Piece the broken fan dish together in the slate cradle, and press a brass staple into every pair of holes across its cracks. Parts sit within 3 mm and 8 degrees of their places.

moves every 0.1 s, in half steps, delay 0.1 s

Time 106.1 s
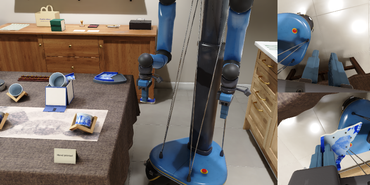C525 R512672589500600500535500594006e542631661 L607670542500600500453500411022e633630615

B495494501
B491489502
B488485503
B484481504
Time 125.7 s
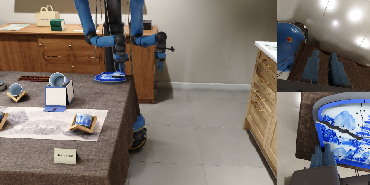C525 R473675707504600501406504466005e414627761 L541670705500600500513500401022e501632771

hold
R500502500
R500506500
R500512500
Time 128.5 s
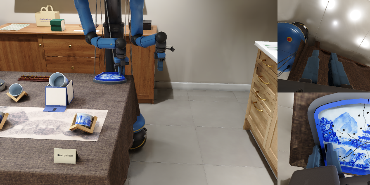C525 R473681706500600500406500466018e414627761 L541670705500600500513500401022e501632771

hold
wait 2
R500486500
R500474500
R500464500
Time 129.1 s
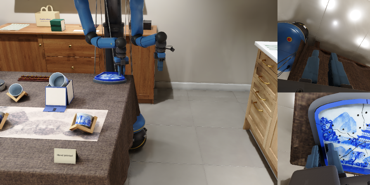C525 R473678706500600500406500466018e415627761 L541670705500600500513500401022e501632771

R494462501500500500497
R471474500500502500500
R442490497502506500500
R411498495502508500500
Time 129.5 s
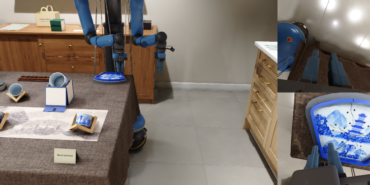C525 R466673706500600500405500468015e411628762 L541670705500600500513500401022e501632771

R394500495500510500500
R386500495500510502500
R386500495500510502500
R386500495498512502500
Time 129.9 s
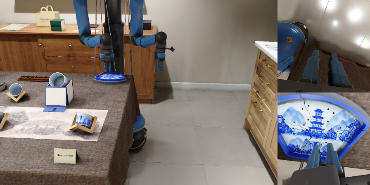C525 R445673705500600500403500474015e402630768 L541670705500600500513500401022e501632771

R388500494498512502500
R386500495500510502500
R386500495500510500500
R386500495500510500500
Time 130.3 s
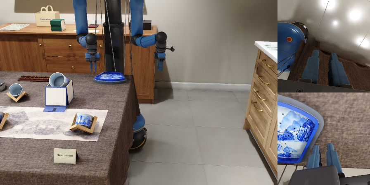C525 R417672704501600500401501483015e394632778 L541670705500600500513500401022e501632771

R386500493500510502500
R386500493498510502500
R386500493498512502500
R386500493500512502500
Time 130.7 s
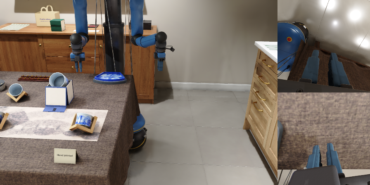C525 R392672703501600500400501492015e393632781 L541670705500600500513500401022e501632771

R386500493500510502500
R386500493500510502500
R384502493500510502500
R384506493500510502500
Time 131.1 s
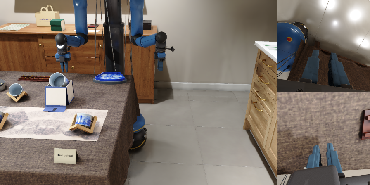C525 R367673702501600500400501499015e391631776 L541670705500600500513500401022e501632771

R388512492500510502500
R405516495500510502500
R425518496
R456512497498504502500
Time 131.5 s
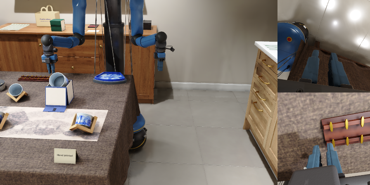C525 R346676701501600500400501506015e386630769 L541670705500600500513500401022e501632771

hold
R500500498500500502500
hold
hold
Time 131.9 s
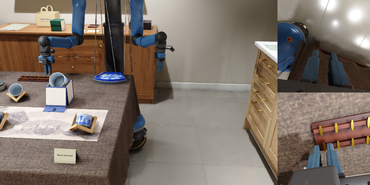C525 R345676701500600500400500506015e385630768 L541670706500600500513500401022e501632771

hold
R499512506500502500500
R500522510500504500500
R500522508
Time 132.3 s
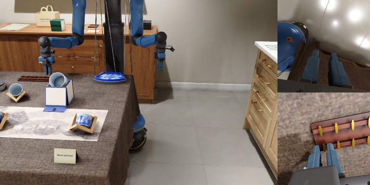C525 R344678702500600500400500507015e386630769 L541670705500600500513500401022e501632771

R500516502
R500508500
hold
hold
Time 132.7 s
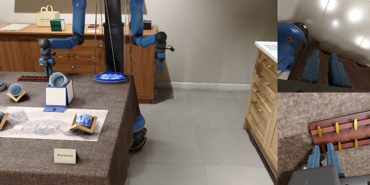C525 R344681702500600500400500508015e386631770 L541670705500600500513500401022e501632771

R500500500500500500485
hold
hold
hold
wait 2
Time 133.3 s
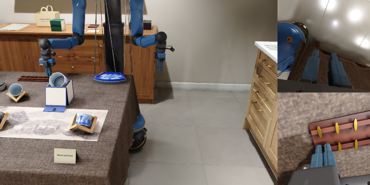C525 R344681702500600500400500508005e386631770 L541670705500600500513500401022e501632771

hold
hold
R500484500
R504468501500498500500
